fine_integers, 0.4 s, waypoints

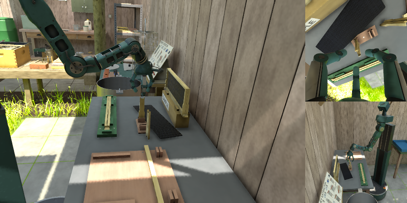R 529 -137 177, 0 0 -100, -100 6 0, 55, tips 0 -36 152, 31 18 153, -32 18 152. Base. Camera -162 -922 554, 65 66 -38, 73 -68 5
52908,-13738,17707,21497,-22880,-51,5511,0,-3556,15245,3069,1772,15265,-3167,1828,15216,0,0,0

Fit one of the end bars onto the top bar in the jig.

52929,-13616,16805,21596,-22784,-8,4667,0,-3056,15245,2569,1472,15265,-2767,1628,15215,28,0,0
